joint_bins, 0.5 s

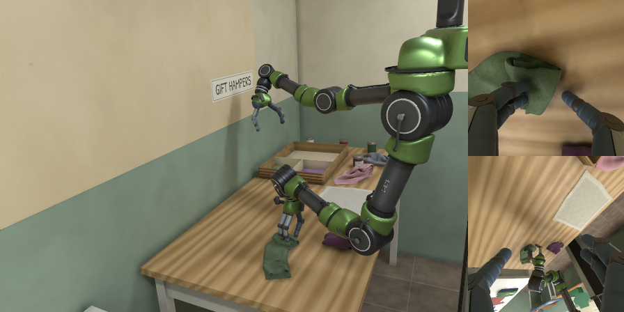R joints 17 74 39 39 -109 150, 713 -335 1133, -42 22 -88, -76 -61 21, 100, tips 0 -59 146, 12 57 147, -12 58 147. L joints -23 12 99 30 -105 106, 489 22 803, 6 19 -98, -27 -94 -20, 46, tips 0 31 145, 12 -31 147, -12 -33 146. Torso joints 568. Base. Camera 20 1164 1500, 49 -82 -29, -87 -49 -8

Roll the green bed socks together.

128 128 128 128 128 128 203 128 128 128 128 128 128 128 128 128 125 129 127 116 126 128 59 128 122 128 128 133 128 128 132 128 128 128 128 128
